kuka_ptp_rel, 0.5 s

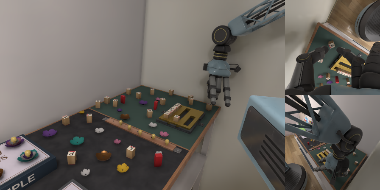R joints 26 65 53 93 -58 57 -133, 761 99 76, -5 0 -100, -100 -1 5, 25, tips 0 -25 176, 30 122 159, 0 23 178, -30 125 157. Torso joints 586. Base. Camera -102 374 394, 93 6 -37, 9 -99 6

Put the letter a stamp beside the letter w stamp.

PTP_REL {A1 -0.88, A2 2.36, A3 -1.18, A4 -0.68, A5 -1.98, A6 -1.38, A7 0.99}
GRIP(32.8)
SET_thumb({thumb_x 0.0, thumb_y -4.3, thumb_z -0.1})
SET_index({index_x 0.0, index_y 2.3, index_z -2.8})
SET_middle({middle_x 0.0, middle_y 4.2, middle_z 0.0})
